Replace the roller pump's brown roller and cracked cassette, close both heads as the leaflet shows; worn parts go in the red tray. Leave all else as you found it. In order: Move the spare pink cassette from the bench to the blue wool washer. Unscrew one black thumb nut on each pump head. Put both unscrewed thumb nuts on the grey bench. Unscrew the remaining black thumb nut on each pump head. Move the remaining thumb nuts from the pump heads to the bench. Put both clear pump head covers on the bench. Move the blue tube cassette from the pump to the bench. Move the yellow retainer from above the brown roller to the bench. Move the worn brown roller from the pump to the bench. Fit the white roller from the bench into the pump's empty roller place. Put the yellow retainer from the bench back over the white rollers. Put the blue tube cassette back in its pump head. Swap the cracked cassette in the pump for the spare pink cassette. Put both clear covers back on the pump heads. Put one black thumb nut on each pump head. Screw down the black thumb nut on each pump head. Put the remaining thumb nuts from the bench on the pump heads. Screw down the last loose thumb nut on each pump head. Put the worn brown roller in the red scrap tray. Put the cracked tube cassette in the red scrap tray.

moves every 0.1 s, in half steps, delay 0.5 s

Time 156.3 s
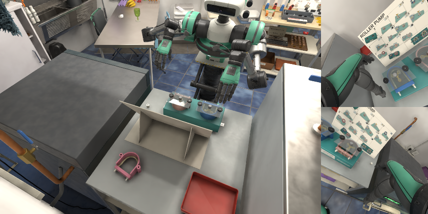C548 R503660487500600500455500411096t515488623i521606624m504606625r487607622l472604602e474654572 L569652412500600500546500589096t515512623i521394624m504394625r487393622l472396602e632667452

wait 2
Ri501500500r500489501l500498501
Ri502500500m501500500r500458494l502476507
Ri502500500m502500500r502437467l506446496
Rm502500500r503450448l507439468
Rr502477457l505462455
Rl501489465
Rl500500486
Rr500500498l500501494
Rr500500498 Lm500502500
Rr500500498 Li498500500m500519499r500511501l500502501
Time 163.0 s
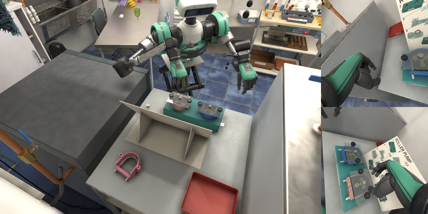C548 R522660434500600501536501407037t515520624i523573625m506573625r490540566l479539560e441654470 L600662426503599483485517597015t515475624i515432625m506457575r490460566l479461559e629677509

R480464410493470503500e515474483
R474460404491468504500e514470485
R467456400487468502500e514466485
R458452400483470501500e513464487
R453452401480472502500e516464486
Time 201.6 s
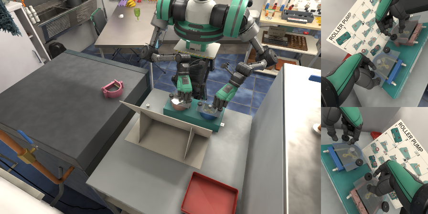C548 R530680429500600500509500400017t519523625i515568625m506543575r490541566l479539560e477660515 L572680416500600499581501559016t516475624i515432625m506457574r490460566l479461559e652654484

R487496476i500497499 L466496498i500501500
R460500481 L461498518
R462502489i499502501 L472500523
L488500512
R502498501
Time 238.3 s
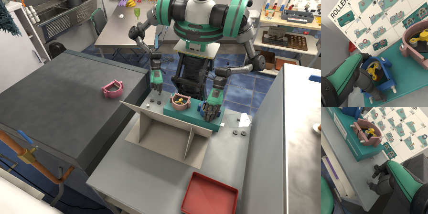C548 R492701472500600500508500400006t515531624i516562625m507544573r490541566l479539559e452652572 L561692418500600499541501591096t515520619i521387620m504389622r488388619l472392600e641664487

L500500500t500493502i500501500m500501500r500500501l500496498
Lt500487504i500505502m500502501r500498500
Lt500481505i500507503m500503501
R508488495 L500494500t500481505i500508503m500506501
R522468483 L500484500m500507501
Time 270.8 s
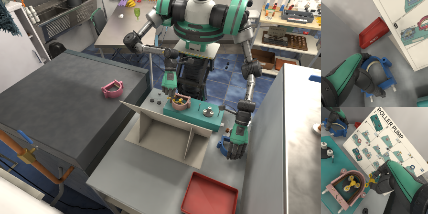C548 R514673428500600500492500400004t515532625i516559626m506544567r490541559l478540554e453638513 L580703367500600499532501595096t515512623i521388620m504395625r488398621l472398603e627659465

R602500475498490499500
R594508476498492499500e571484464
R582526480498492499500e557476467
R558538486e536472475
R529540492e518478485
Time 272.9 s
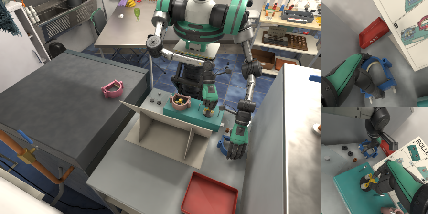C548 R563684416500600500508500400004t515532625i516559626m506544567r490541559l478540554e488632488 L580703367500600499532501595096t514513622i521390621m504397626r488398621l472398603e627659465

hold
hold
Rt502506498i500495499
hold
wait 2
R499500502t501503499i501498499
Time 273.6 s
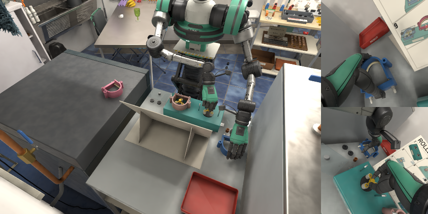C548 R563686416500600500508500400004t515532624i516559626m506544567r490541559l478540554e489633488 L580703367500600499532501595096t515513622i521390621m504397626r488398621l472398603e627659465

Rt500500501i500501500
Rt500499500
Rt500498500i500502500
Rt500498500i499502500
Rt500497500i499504500
Rt500496500i499506500m500500502r500500502l500500502
Rt500498500m500499505l500499504
Ri500503500
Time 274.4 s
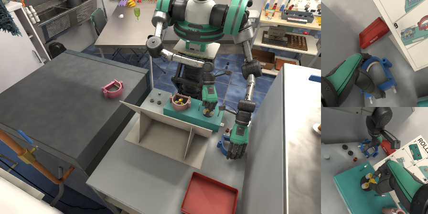C548 R562686416500600500508500400006t516531625i516560626m506544567r490541559l478540554e489633488 L580703367500600499532501595096t515513622i521390621m504397626r488398621l472398603e627659465

Rm500499503r500500502l501499503 Lt501490502m500508500
R500480500m500500502r500500502 L498480508
R499450502i500499500m500500502r500500502e492474490 L492450521
R471442508500496500500m500501502r500500502l500500501e463466496 L489422533500502500500
R435454519502490501500e426474514 L486408543
R404472523503486499500r500500502e404486531 L477408556500502500500
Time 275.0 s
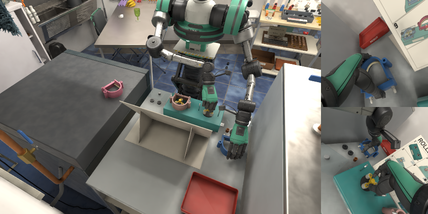C548 R562686416500600500508500400012t515527625i515566626m506543571r490541561l478540557e489633488 L580703367500600499532501595096t515513622i521390621m504397626r488398621l472398603e627659465

R394482524503484499500r500499501 L471416571501504498500t498490503m500508501
R394486524501482498500r500499501 L467436585503506499500
R396488525500482500500 L465454596503506499500
R396488525502484501500 L464474602
R396488525503484499500e424480564 L462486605503504499500i499505501m501506500
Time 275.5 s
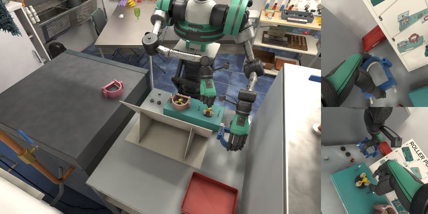C548 R557676418500600500511500401012t515527625i515566626m506544574r490541564l478539559e481628488 L578689373499600499533501594096t516513622i521390621m504397626r488398621l472398603e630658467

R396486525503484499500 L461496607503506499500
R396486525501484498500 L461498603503506499500
R396488525501482498500 L469506582m500509501
R396488525502482501500 L479518553
R397486524502484501500 L490520524502502501500
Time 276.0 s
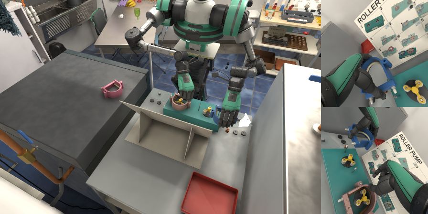C548 R529672424499600499526500403012t515527625i515566626m506544574r490540566l478539560e456626502 L570674395500600498536502593096t515516621i521391622m504398626r488398621l472398603e635660472

R398486522501484498500e466480564 L498510508
R395488523501484498500e472480558
R395486523500484500500e478486555
R397486524500482500500e485488545
R397486524500482500500
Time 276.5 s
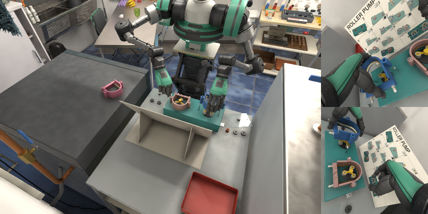C548 R501669431500600500541500409012t515527625i515566626m506544574r490540566l478539560e440621521 L561674417500600499539501592096t515514622i521391621m504397626r488398621l472398603e636664481

R397486524500484500500
R397486524502484501500
R397488524502482501500
R395488523500482500500
R398486522500484500500
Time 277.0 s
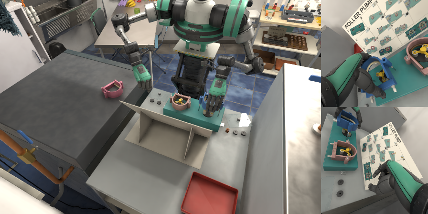C548 R473666437500600500554500416012t515527625i515566626m506544574r490540566l478539560e434617536 L561675418499600499540501592096t515514622i521391621m504396626r488398621l472398603e637664482

R402486522500486500500e499488495
R420488519500488500500
R443492512500490500500
R468496506 Lt498489502m501510501
hold
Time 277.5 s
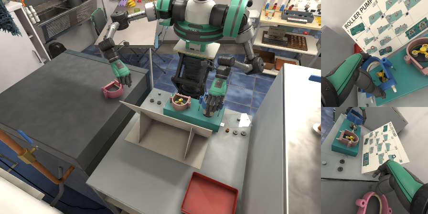C548 R445662443500600500566500425012t515527625i515566626m506544574r490540566l478539560e432616542 L561676418499600500540501592096t515514622i521391621m504396626r488398621l472398603e637664482

hold
Li500507503m500511501
Rt500498500i499505500m500500501
Rt499482502i499523499m499503510r500501506l501500502
Rt497460497i500543493m498528535r498512532l501500518 Li500510503
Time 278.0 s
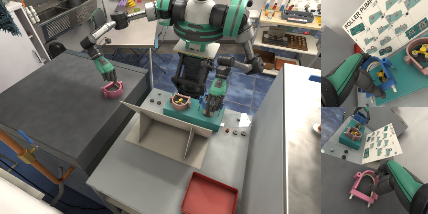C548 R427660447501600500573499432012t515527625i515566626m506544574r490540566l478539560e432614540 L561676418499600500540501592096t515514622i521391621m504396626r488398621l472398603e637664482

Rt498448487i502549486m497560538r496548548l496524542
Rt500455481i504537485m499573522r496580534l490565536
Rt500474485i504523487m500561499r498576506l490581506
Rt502489491i504511493r502545490l494560483
Rt501496496r502517491l500524484
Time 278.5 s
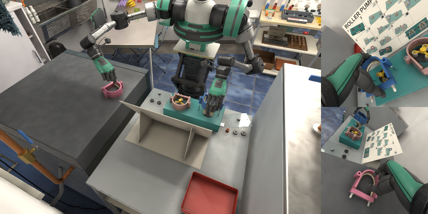C548 R427660447500600500573500432020t515523625i515573626m506544577r490540567l479539560e432614540 L561676418499600500540501592096t515513622i521388620m504395626r488398621l472398603e637664482

Rl501507492
Rm500501499l501504496 L499500502
L501502503498502499500
L501506503
L502508501
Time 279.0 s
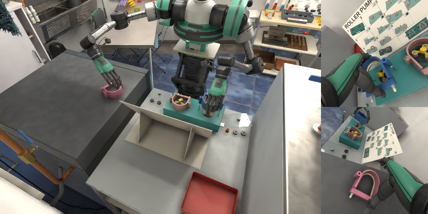C548 R427660447500600500573500432096t514466609i519627609m504624611r486621610l469610597e432614540 L561676418499600500540501592096t515513622i521390621m504395626r488398621l472398603e637664482

L500510500
L500510500
L500510500
L500510500
L500510500
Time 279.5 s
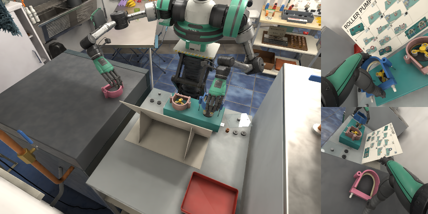C548 R427660447500600500573500431096t515464606i521629607m504630608r488630605l470624585e432614540 L561676419500600499541501591096t515513622i521390621m504395626r488398621l472398603e637664482

L500510500
L500510500
L500510500
L500510500
L500510500
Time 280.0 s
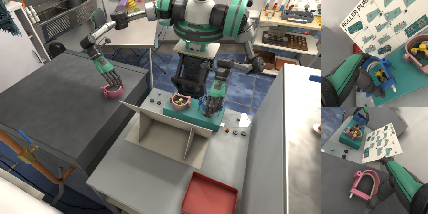C548 R427660447500600500573500431096t515464606i521629607m504630608r488630605l470624585e432614540 L561679419500600499540501591096t515513622i521390621m504395626r488398621l472398603e638664484

L500512500
R498500499 L497514501
L498500499
L498498499
L498500499
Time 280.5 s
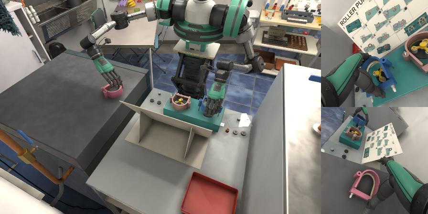C548 R427660447500600500573500431096t515464606i521629607m504630608r488630605l470624585e432614540 L561682418499600499540501591096t514513622i520390621m504396626r488398621l472398603e638665485

hold
hold
R500500500
hold
L497500501500500496500
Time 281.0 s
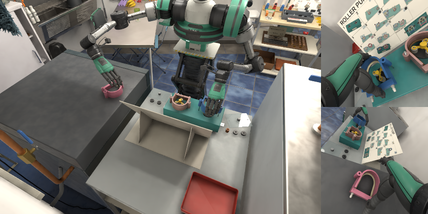C548 R427660447500600500573500431096t515464606i521629607m504630608r488630605l470624585e432614540 L561682418499600499540501592096t514513622i520390621m504395626r488398621l472398603e638665485

L496498502499500490500
L496498502497500489500
L496500502498502492500t500491502i501509504
L497504501
L499510502
L499514502
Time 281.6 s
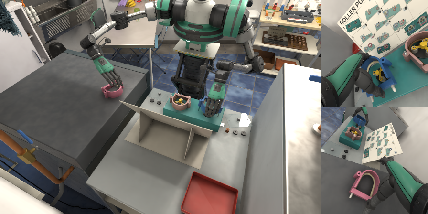C548 R427660447500600500573500431096t515464606i521629607m504630608r488630605l470624585e432614540 L561682419500600499540501592096t514513622i520390621m505395626r488398621l472398603e638665485

L499516502501500498500
L498500499500500500500
L499498502501500498500
hold
L499502502
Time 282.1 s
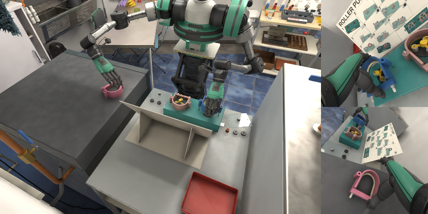C548 R427660447500600500573500431096t515464606i521629607m504630608r488630605l470624585e432614540 L561682418505600498541500591096t514514622i520389621m505396626r488398621l472398603e637664483

hold
Lt501489502i501510503m499510500
hold
L498500503499500497500
L498500503498500492500
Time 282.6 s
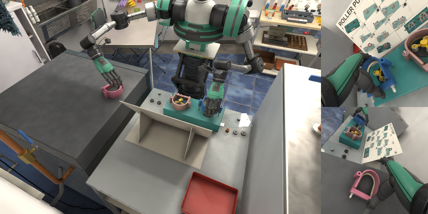C548 R427660447500600500573500431096t515464606i521629607m504630608r488630605l470624585e432614540 L561682418505600498540500591096t514514622i521390621m504396626r488398621l472398603e637664483

L496500502496500491500
L496500502498500492500
L499502502
L499510502
L499510502
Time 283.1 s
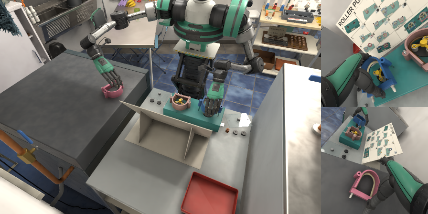C548 R427660447500600500573500431096t515464606i521629607m504630608r488630605l470624585e432614540 L561682419506600498540500591096t514513622i521391621m504396626r488398621l472398603e637664483

L499510502498500499500
L500510500
L500510500
L500510500
L499510502
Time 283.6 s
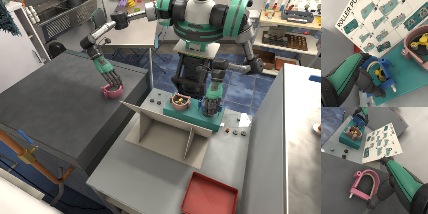C548 R427660447500600500573500431096t515464606i521629607m504630608r488630605l470624585e432614540 L561683419511599496541499591096t515513622i522391621m503396626r488398621l472398603e636664481

L499512502
L499512502
L498512499500500500500i499509503m501511501
L498510499
L499510502
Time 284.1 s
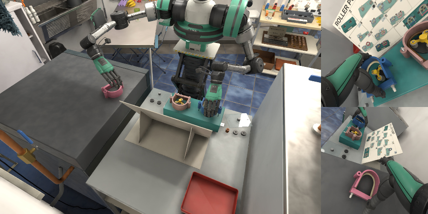C548 R427660447500600500573500431096t515464606i521629607m504630608r488630605l470624585e432614540 L561685419511599496541499591096t515513622i522391621m503396626r488398621l472398603e636665483

L499510502
L497512501
L497510501
L499510502
L500510500
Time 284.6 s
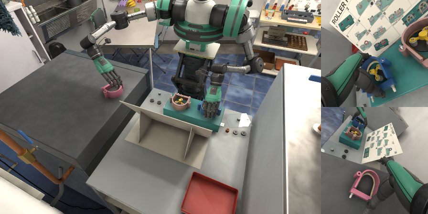C548 R427660447500600500573500431096t515464606i521629607m504630608r488630605l470624585e432614540 L561688419511599496541499591096t515513622i521391621m504396626r488398621l472398603e637665484

L497508501
hold
L500504500
hold
L500500500500500500500
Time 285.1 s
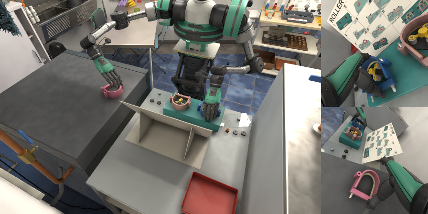C548 R427660447500600500573500431096t515464606i521629607m504630608r488630605l470624585e432614540 L561691419511599496541500591096t514513622i521390621m504396626r488398621l472398603e637665485

hold
hold
hold
hold
L500498500500500500500
hold
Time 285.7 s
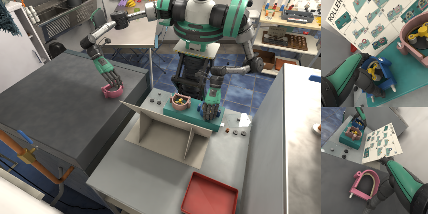C548 R427660447500600500573500431096t515464606i521629607m504630608r488630605l470624585e432614540 L561692419511599496541499591096t514513622i521390621m504396626r488398621l472398603e637665485

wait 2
Rt500504504i500496504m500496504r500496503l501496505 L500500500t500494501i500506502m500507501
Rt500510508i500490508m500491508r500491508l502491509 Lt500499500i500501500m500502500
Rt500512509i500487510m500488510r500488510l502490510 Lt500501500i500499500m500499500r500499500l500499499
Rt500510507i500494505m500489508r500490508l501496504 Lt500502500i500499499m500499500r500498500l500498499
Rt500506505i500495504m500494504l500497502 Lt500501500i500498499m500498499r500497500l500497498
Rt500499501i500498501m500499500 Lt500501500i500498498m500497499r500497500l500497498
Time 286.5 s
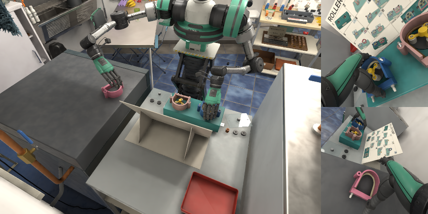C548 R427660447500600500573500431096t515464606i521629607m504630608r488630605l470624585e432614540 L561692419511599497541499591096t515513622i521390621m504396626r488398621l472398603e637665485

Rt500492494i500497501m500499500l500499500 Lt500504498i500492494m500493496r500491497l500493495
Rt500498498l500501500 Lt500509494i500489493m500491495r500489494l500490493
Rm500499501 Lt500507495i500491495r500491495l500493495
Rt500503501 Lt500502498i500497499l500498498
Rt500504502l500499501 Lt502498500i500501501
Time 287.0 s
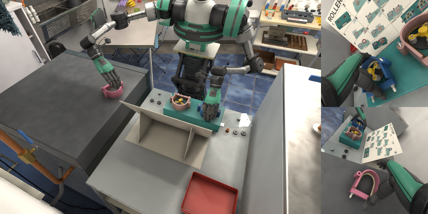C548 R427660447500600500573500431096t515477617i521618617m504617619r488617616l472615595e432614540 L561692419511599497541499591096t515517621i521388620m504394625r488396621l472396602e637665485

Lt502498501i500503503
Rt501500500i501501500 Lt500499500i500504503
Rt500501501i501502499 Li500505503
R501506498t500503501i500499500m500499500 L500490500i500505503
R501526494500502500500t500501501i500499501m499500500 L499466502498500499500
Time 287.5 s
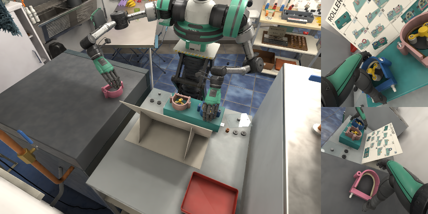C548 R427660447500600500573500431096t515475616i521615618m504616620r488617616l472614595e432614540 L561692419511599496541499591096t515524617i521378613m504384620r488384616l472387596e637665485

R501544491t500502501i500498501m500499500 L495440504
R500556493t500498499i500500501m500501500 L484426507499500502500
R499556497t500499500 L465434516502500504500
R500548500 L433462529504500505500
R500536500 L411486539503500507500
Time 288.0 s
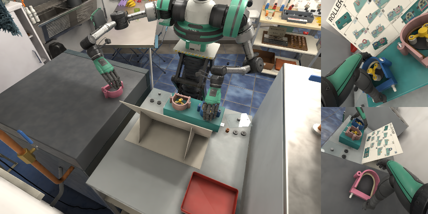C548 R427661447500600500573500431096t515479618i521616618m504615620r488617616l472613596e432614540 L561690419511599496541499591096t515522617i521384618m504384620r488384616l471387596e637665485

R500520500 L400496545502500508500
L400498545502500508500
L403498544502500508500
L413500539502500508500
L435500530503498507500
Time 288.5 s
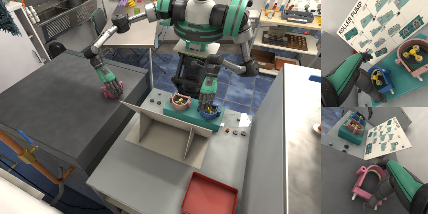C548 R427675446500600500572500431096t515478618i521616619m504616620r488617616l472613596e433619538 L551676423508600497541499591096t515522617i521385618m504384620r488384616l471387595e629666478

L458498519
L480498509501500503500
hold
hold
hold
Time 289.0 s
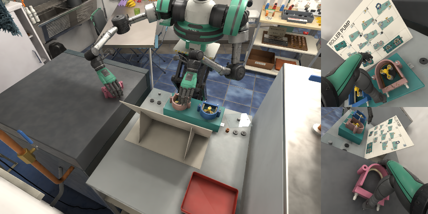C548 R427676446500600500572500431096t515478618i521616619m504616620r488617616l472613596e434620538 L526676434501600499541501591096t515522617i521385618m504384620r488384616l471387595e608670477

hold
Rt500507503i500494503m500496502r500496503l500496503
Rt500508504i500493504m500495503r500495503l500495504 L500500500
Rt500507504i500493504m500495503r500494503
Rt500503502i500500499m500495503r500494503l500496503
